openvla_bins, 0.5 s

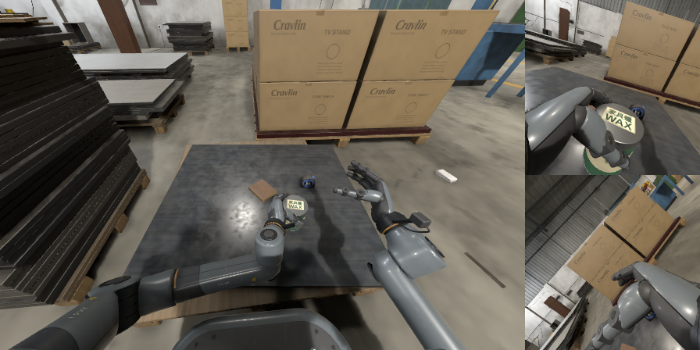R 238 8 495, -77 -45 45, 63 -56 53, 96, tips 17 -13 122, 29 106 124, 6 107 125, -18 107 121. L 111 122 641, 69 13 72, 46 69 -56, 84, tips 13 5 124, 28 -97 124, 6 -94 125, -16 -90 121. Camera 778, 0 -74 -68

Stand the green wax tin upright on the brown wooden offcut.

128 128 128 128 128 128 255 128 128 128 128 128 128 128 128 128 128 128 128 126 123 128 128 128 128 184 129 128 128 128 128 128 128 128 128 128 128 128
